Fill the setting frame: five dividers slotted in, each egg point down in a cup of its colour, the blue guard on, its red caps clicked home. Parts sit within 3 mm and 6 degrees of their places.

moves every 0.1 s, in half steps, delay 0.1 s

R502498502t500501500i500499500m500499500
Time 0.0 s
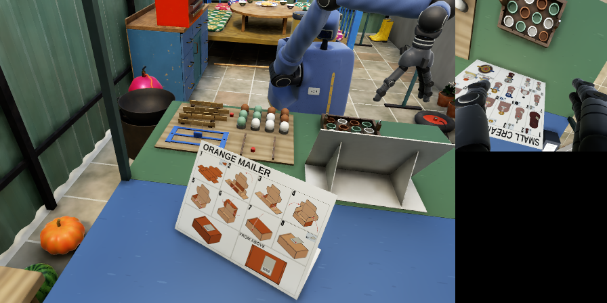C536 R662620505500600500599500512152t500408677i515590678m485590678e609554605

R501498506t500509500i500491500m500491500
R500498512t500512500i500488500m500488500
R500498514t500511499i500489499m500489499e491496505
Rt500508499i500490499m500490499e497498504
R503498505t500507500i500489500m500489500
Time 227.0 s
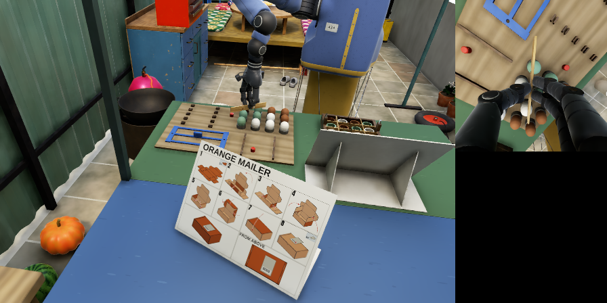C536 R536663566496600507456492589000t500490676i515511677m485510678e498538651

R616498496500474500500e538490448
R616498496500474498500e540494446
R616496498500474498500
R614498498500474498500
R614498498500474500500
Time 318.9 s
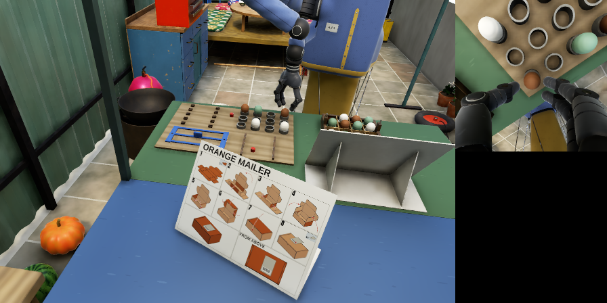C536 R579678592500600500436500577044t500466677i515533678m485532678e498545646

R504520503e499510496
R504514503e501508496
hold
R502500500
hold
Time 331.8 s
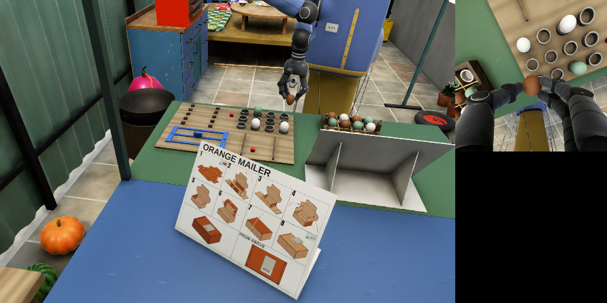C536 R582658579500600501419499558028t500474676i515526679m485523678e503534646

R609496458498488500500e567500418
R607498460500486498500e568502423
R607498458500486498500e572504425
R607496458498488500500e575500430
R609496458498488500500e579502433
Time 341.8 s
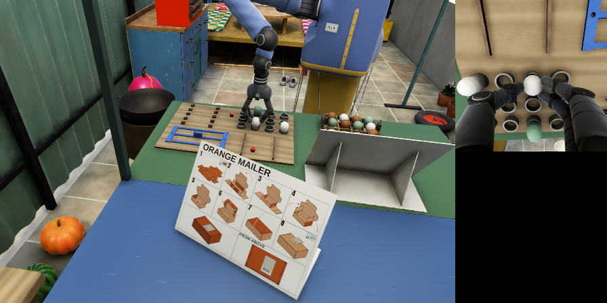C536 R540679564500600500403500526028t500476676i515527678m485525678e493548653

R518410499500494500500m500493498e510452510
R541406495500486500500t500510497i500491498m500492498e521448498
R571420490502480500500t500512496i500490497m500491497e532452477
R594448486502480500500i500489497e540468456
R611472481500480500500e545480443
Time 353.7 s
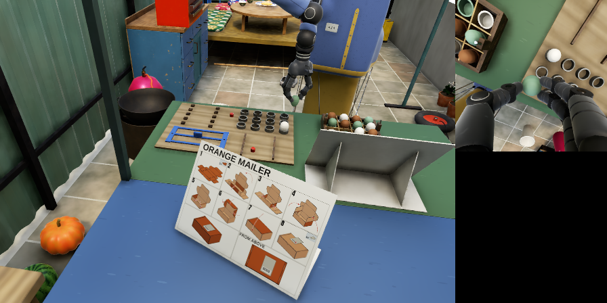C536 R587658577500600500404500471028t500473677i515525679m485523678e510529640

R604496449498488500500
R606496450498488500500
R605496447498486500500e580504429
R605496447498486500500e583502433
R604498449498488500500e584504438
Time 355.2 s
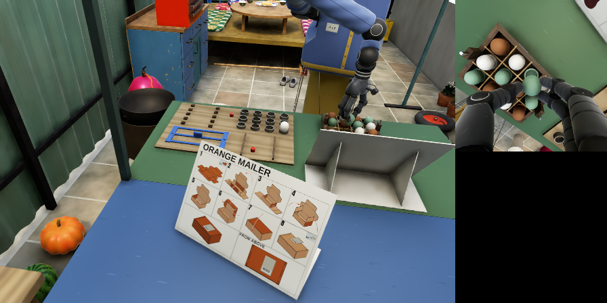C536 R642665550501600499414500450028t500473677i515525679m485523678e556534601

hold
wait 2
R504508501
R504522501502500502500
R504538501
R504548501
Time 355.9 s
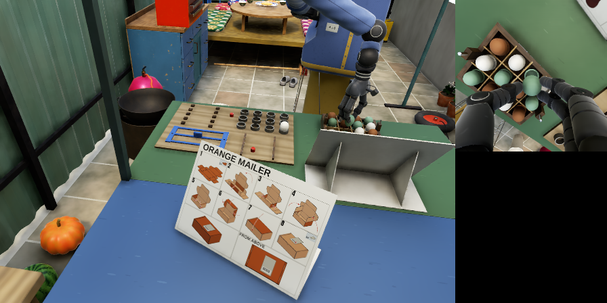C536 R642667550500600500413500450028t500473677i515525679m485523678e557535600

R502550502
R502544500
R502532500
R504522501
hold
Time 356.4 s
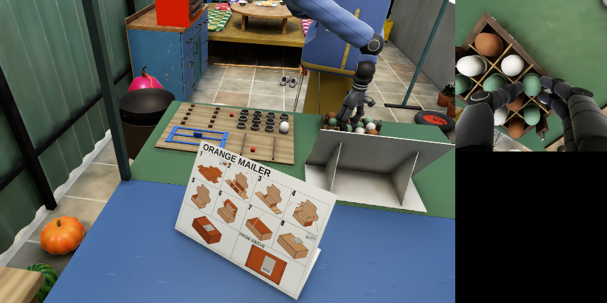C536 R642679549500600500414500450028t500473677i515525679m485523678e558543597

R502502502
hold
hold
R502498500t500509498i500491498m500494498
R502496500t500503499i500497499m500498499
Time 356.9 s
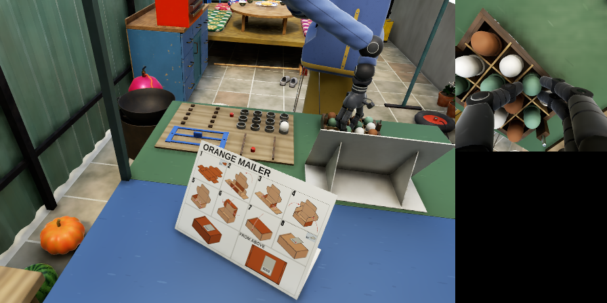C536 R642681549500600500414500450028t500474676i515525679m485523678e558544597

Rt500499500i500501500m500501500
R504494501t500498500i500502500m500502500
R504482501t500497500i500503500m500503500
R502468502t500496500i500504500m500504500
R493448503t500495500i500506499m500508500
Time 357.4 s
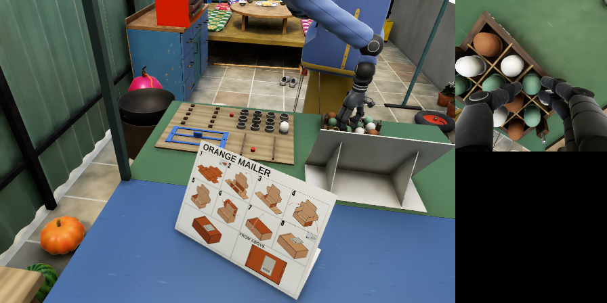C536 R642677549500600500413500450036t500470677i515529679m485526678e558542598

R483436505500502500500i500504499m500506500
R454442508500506500500e457462535
R423458513500510500500e437472544
R402476515500512500500e422486549
R395490518502512500500e420496551
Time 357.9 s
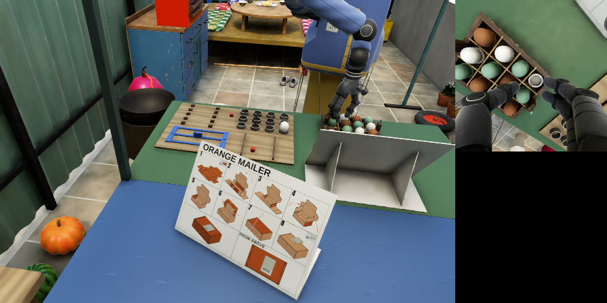C536 R630666551500600499411500454044t500466677i515533678m485532678e549534605

R398496516502512500500e422502551
R400498517500512500500e426504552
R398498516500512500500e427504554
R397498518500510500500
R397498518500510502500
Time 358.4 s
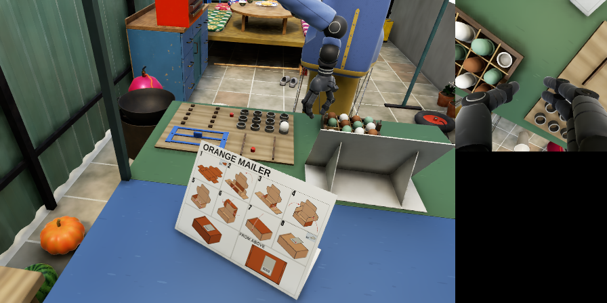C536 R599665556501600500406501465044t500466677i515533678m485532678e525533622

R398500516500512502500
R406504514502512502500
R416512514502510500500e454512543
R437520511500506500500
R456526508500504502500
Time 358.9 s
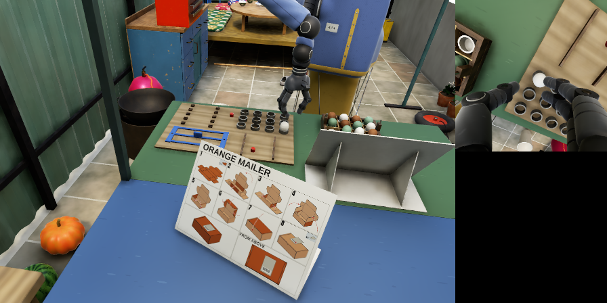C536 R576668559501600500404501473044t500466677i515533678m485532678e511536635

R479526506
R496518501
R502508500
hold
hold
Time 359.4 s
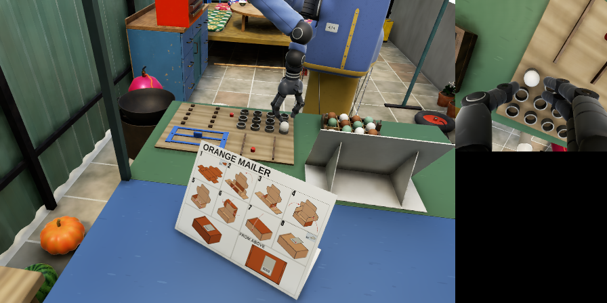C536 R572673559500600500403500474044t500466677i515533678m485532678e510538635

hold
hold
R504506501
R504514501
R504524501
R502530498
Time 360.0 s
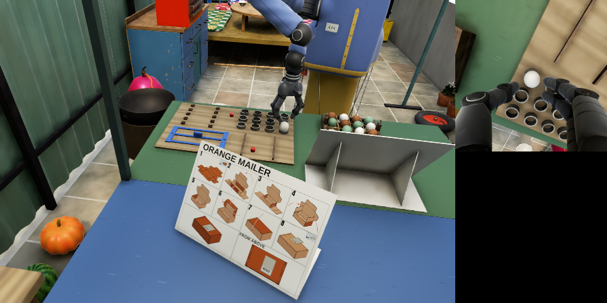C536 R573675559500600500403500474044t500466677i515533678m485532678e510540634

R502532500
R502528500
R502520502
R502512500
R502504500
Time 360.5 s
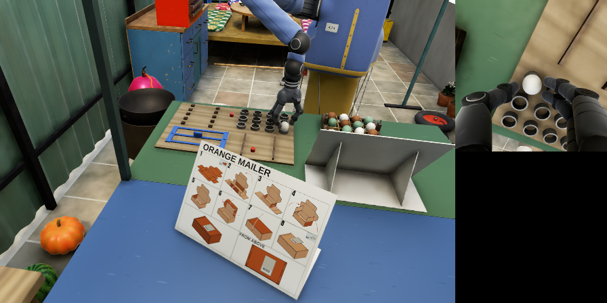C536 R573682559500600500403500474044t500466677i515533678m485532678e509545632

hold
hold
Rt500505500i500496500m500496500
Rt500506500i500495500m500495500
Rt500506500i500495500m500495500
Rt500506500i500495500m500495500
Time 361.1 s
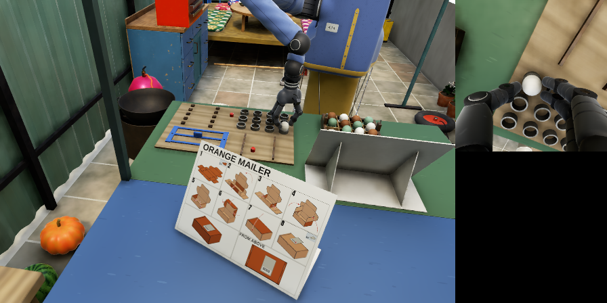C536 R573683559500600500403500474036t500470677i515529678m485529678e509545632

Rt500506500i500495500m500495500
Rt500501500i500499500m500495500
Rm500495500
Rt500506498i500496499m500498499
Rt500511496i500493498m500496498
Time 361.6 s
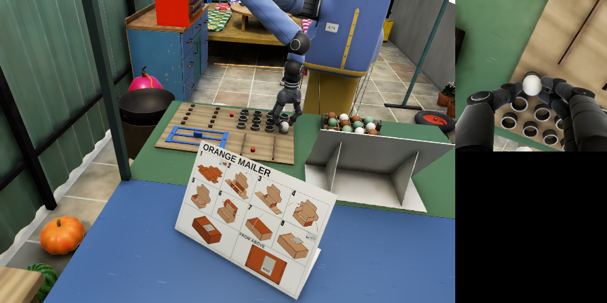C536 R573683559500600500403500474031t500472677i515527678m485524678e509545632

Rt500512496i500493498m500496498
R502496500t500510497i500492498m500494498
R502484500
R504466501
R504440503e503462515
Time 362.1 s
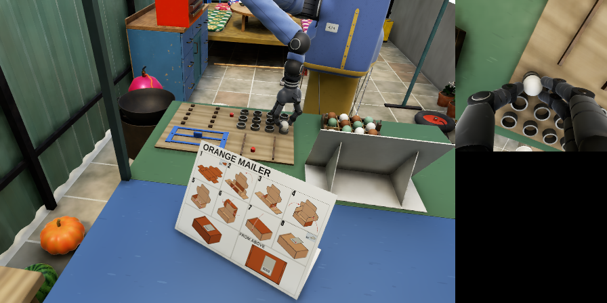C536 R573680559500600500403500474028t500475676i515527678m485525678e509544632

R508422501500498500500
R527408499500494500500m500493498
R552410495500488500500t500510497i500491498m500492498
R581430490500486500500t500511496i500490497m500491497
R600458487502486500500t500512496i500489497
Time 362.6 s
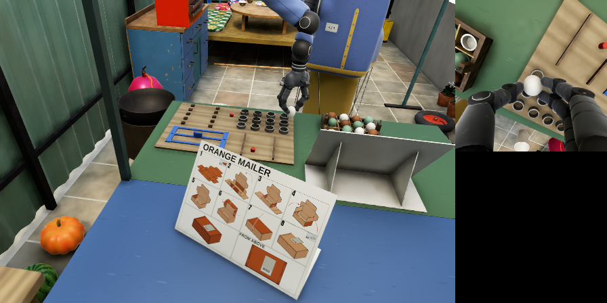C536 R579661559500600499405500469028t500475676i515527678m485524678e512532635

R610480485502486500500e565486440
R613492483500486500500e568492439
R614498486500486500500e567498441
R614500488500486500500e569504441
R608502489500488500500e567508445
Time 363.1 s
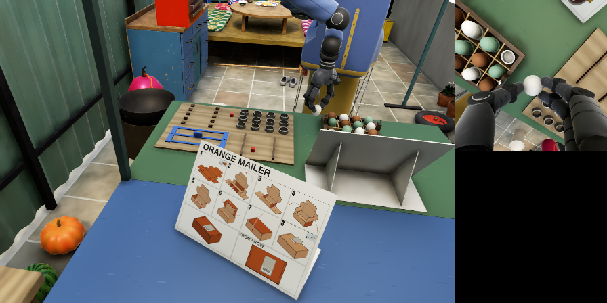C536 R611658554500600500410500456028t500475676i515527678m485524678e533528618

R597508489500490500500e560512450
R577520491500492498500e548520458
R554528493498494498500
R527530499
R510522500
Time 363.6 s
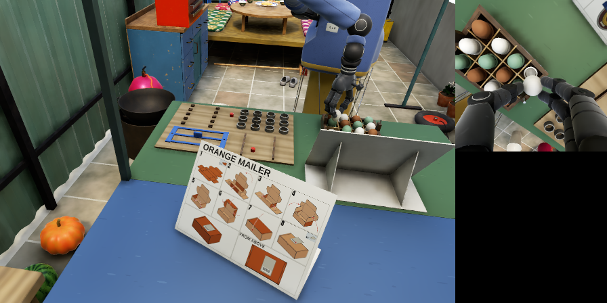C536 R627663552500600500413500450028t500475676i515527678m485524678e545530609

R504510503500500500500
hold
hold
hold
hold
R504508501
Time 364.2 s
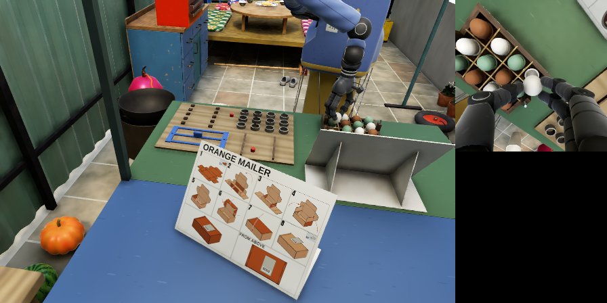C536 R628665552500600500413500450028t500475676i515527678m485524678e545533607

R506522503
R506538503
R504546501
R502548500
R500544502
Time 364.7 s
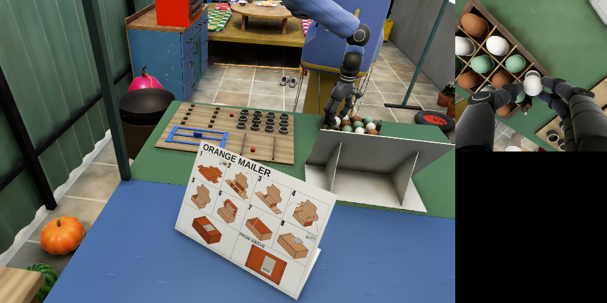C536 R629674553500600500413500450028t500475676i515527678m485524678e546539604

R500532500
R502520500
R504508501
hold
hold
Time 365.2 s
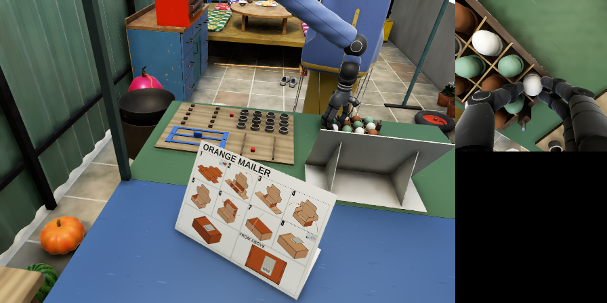C536 R628681553500600500413500450028t500475676i515527678m485524678e546543603

Rt500507498i500493498m500495499
Rt500502499i500498499m500498499
R502496500t500499500i500501500m500501500
R502494500t500498500i500502500m500502500
R504484503t500497500i500503500m500503500
R504470503t500496500i500504500m500504500
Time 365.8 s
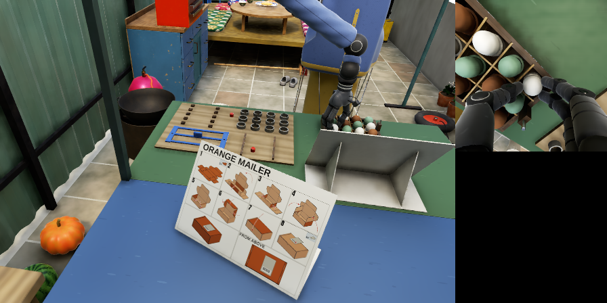C536 R628680553500600500413500450032t500473677i515529678m485526678e546542603

R504452501500498502500t500492500i500507500m500508500
R506438501500494502500i500504500
R524426500499484504500e527444509
R543428497497476506500
R566456493497472508500
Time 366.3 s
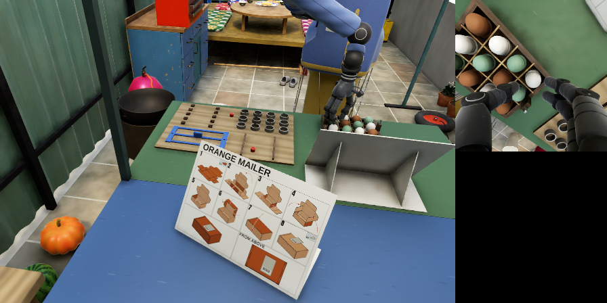C536 R630668553499600499416499446046t500465677i515534678m485534678e548534606

R572492492497474508500
R556522496499482506500
R531532497497490504500
R512530500
R506520503500498500500
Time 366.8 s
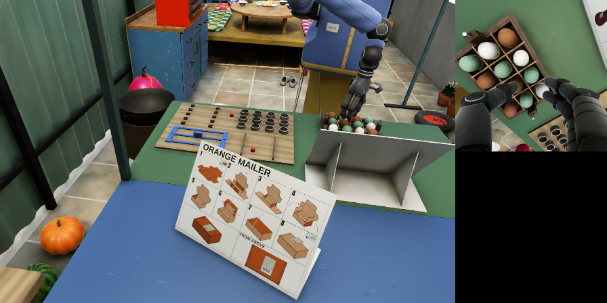C536 R643666551494600496428493431047t500465677i515534678m485534678e563530600

hold
R504500501
hold
hold
hold
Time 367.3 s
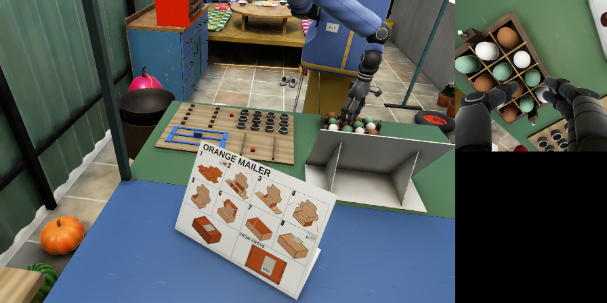C536 R644669551494600496429493430047t500465677i515534678m485534678e563532599

hold
hold
R500504500500496498500
R496508497503494496500
R494510497503490494500
R494510497505488493500
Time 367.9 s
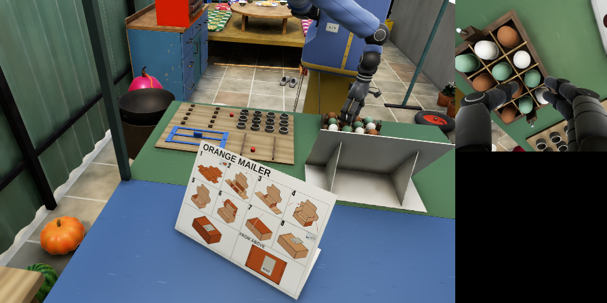C536 R643671551497600497431496427047t500465677i515534678m485534678e561533599

R496510497505490495500
R498512498503494496500
R500518498
R502526500
R502528500
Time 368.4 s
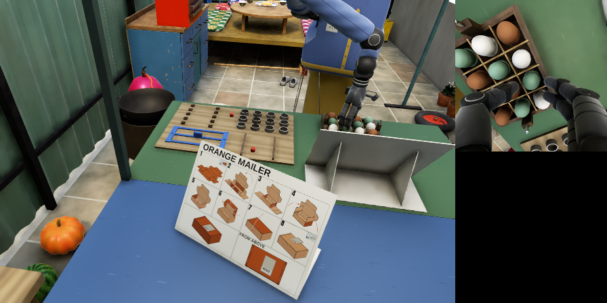C536 R642675550500600500435500424047t500465677i515534678m485534678e559537599

R504526503
R504518503
R504512501
R502504500
hold
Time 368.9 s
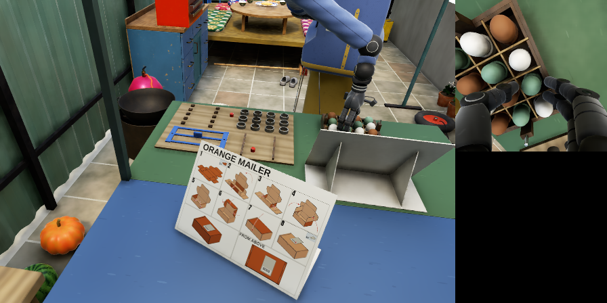C536 R642680550500600500435500424047t500465677i515534678m485534678e559541597

hold
hold
R506498503495506505500t500502500i500498500m500499500
R507500505490512510500t500506499i500495499m500496500
R507500505490512512500t500502500i500498500m500499500
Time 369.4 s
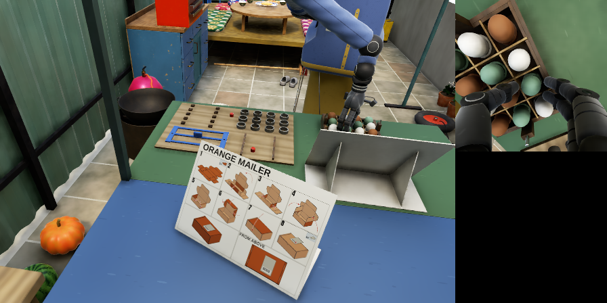C536 R642680550498600497433497426046t500465677i515534678m485534678e560540597

R505498505492510513500t500506499i500495499m500495499
R504498503495506507500t500499500i500501500m500499500
Ri500501500
hold
Rm500501500
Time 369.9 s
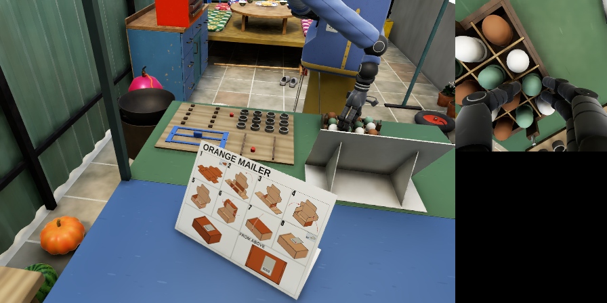C536 R643681551491599492429489430040t500468676i515531678m485531678e565539596

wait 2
Rt500504500i500495500m500496500
hold
Rt500504500m500496500
Rt500504500i500495500m500496500
Rt500504500i500495500m500496500
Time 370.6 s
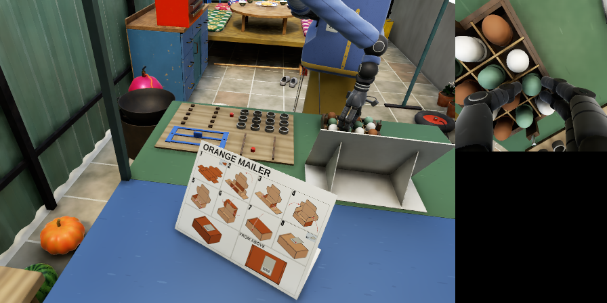C536 R643681551491599492429489430033t500472676i515527678m485528678e565539596

Rt500499500i500500501m500496500
Ri500501500m500496500
Rt500501500i500498499m500501500
Rt500506499i500495498m500498499
Rt500510498i500492498m500495499
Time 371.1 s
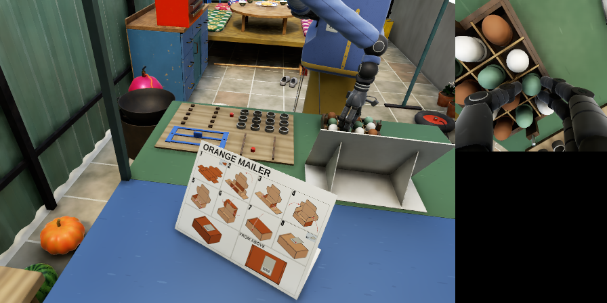C536 R643681551491599492429489430031t500472677i515526678m485524678e565539596

R504496503m500494498
R504494503i500492498m500494498
R500490500503500496500m500493498
R497488495508498491500m500494498
R495490493513496486500t500508497
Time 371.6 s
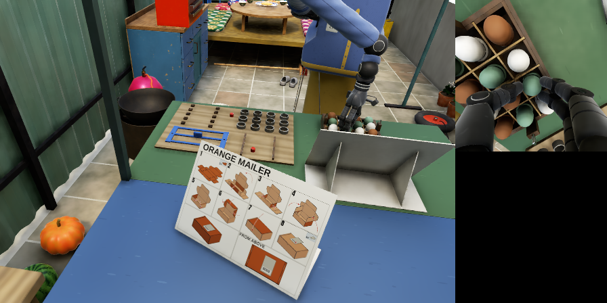C536 R642679551493600494429491430028t500474677i515525678m485523678e563539597

R495494495513494482500
R497496495511496486500
R500496498505498493500
hold
hold
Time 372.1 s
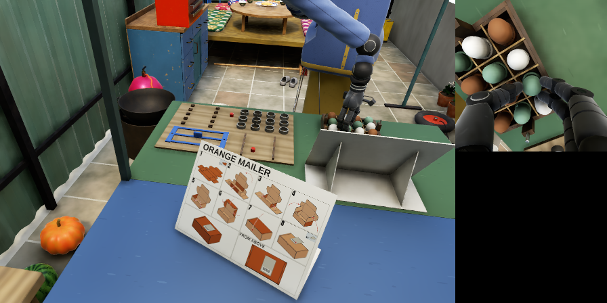C536 R641679549504600502431504428028t500474676i515525678m485523677e556542598

hold
hold
hold
hold
hold
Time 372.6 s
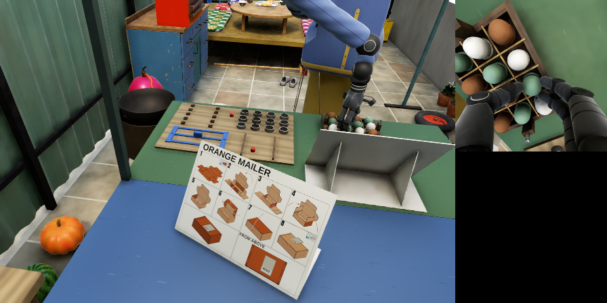C536 R641679549504600502431504428028t500474676i515525678m485523677e556542598

R504504503e502502498
R504510503
R502510500
R502506500
hold
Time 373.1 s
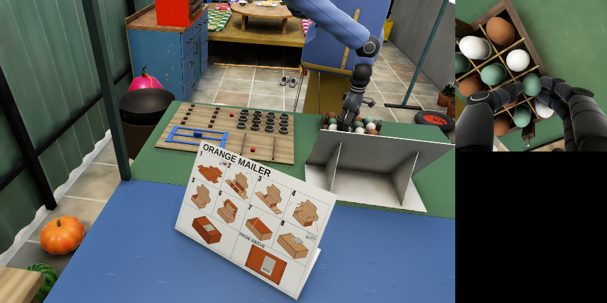C536 R642681549504600502431504428028t500474676i515525678m485523677e556542598

Rt500509498i500492498
Rt500510497i500491497m500493498
Rt500511497i500490497m500492498
Rt500508497i500492498m500494498
Rt500503499i500498499m500498499
Rt500499500i500501500m500501500
Rt500498500i500503500m500502500
Rt500497500i500503500m500504500
Rt500496500i500504500m500504500
Rt500497500
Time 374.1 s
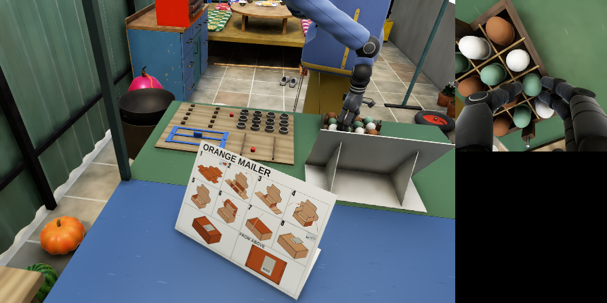C536 R642681550504600502431504428035t500470676i515528678m485527677e556542598

Rm500503500
hold
R502496500
R502494500
R502490500
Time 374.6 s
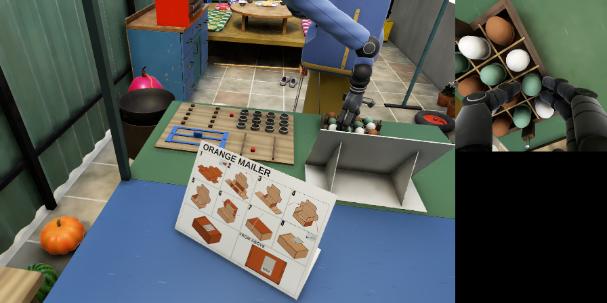C536 R642681550504600502431504428039t500469676i515530678m485530677e556542598

R502484502
R502472502
R504462501
R504460501m500501501
R504464503
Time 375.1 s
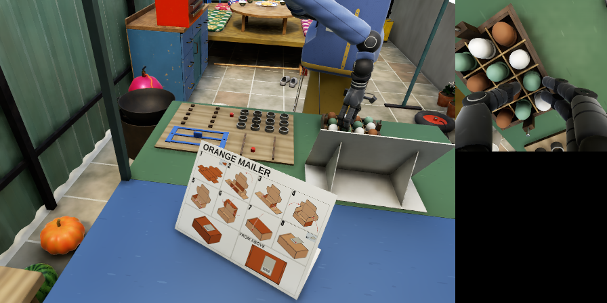C536 R642675550504600502431504428039t500469676i515530678m485530677e556539599

R502478502
R502490500
hold
hold
hold
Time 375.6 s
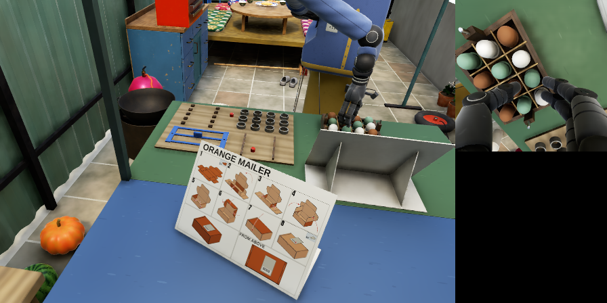C536 R641671550504600502431504428040t500469676i515530678m485531678e556536601

R496486501500502500500t500504500i500496500m500495500
R486474502500506500500i500495500m500494500
R463472502500516500500t500504500m500494500
R443476500500524500500t500504500i500495500m500495500
R425484497500532502500t500501500i500499500m500498500
